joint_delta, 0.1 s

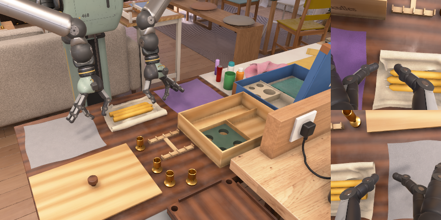R joints 111 39 -123 107 -60 -9 -112, 598 -219 882, 35 -1 -94, -5 -100 0, 28, tips 0 -24 145, 23 100 131, 0 22 146, -23 101 130. L joints 111 12 -125 96 -54 -3 -99, 611 46 870, 34 -3 -94, -5 -100 1, 31, tips 0 26 145, 23 -102 130, 0 -23 146, -23 -101 131. Torso joints 676. Base. Camera 1503 -515 1505, -70 46 -55, 55 83 0

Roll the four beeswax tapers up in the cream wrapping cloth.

R496490504499498498509499t500500500i500504497m500501500r500501499 L498500499499502498499502t500500500i500501501m500498500r500498498 B500500500
